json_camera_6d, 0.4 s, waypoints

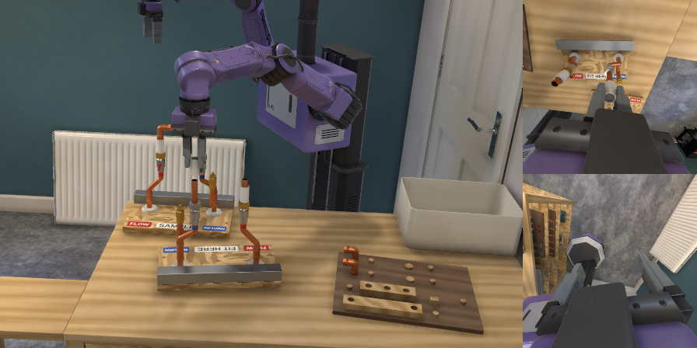R -376 -476 2151, -4 91 41, -46 -38 80, 94. L -154 -29 1432, -5 91 40, -100 -6 3, 20. Base. Camera 878, 4 -91 -41
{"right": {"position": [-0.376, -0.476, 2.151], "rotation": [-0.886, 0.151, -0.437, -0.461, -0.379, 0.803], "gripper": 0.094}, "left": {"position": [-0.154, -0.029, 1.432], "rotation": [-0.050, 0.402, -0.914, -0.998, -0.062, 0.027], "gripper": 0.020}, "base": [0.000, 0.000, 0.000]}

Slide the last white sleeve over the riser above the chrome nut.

{"right": {"position": [-0.376, -0.476, 2.151], "rotation": [-0.886, 0.150, -0.438, -0.461, -0.379, 0.803], "gripper": 0.094}, "left": {"position": [-0.156, -0.009, 1.449], "rotation": [-0.050, 0.400, -0.915, -0.998, -0.051, 0.033], "gripper": 0.000}, "base": [0.000, 0.000, 0.000]}
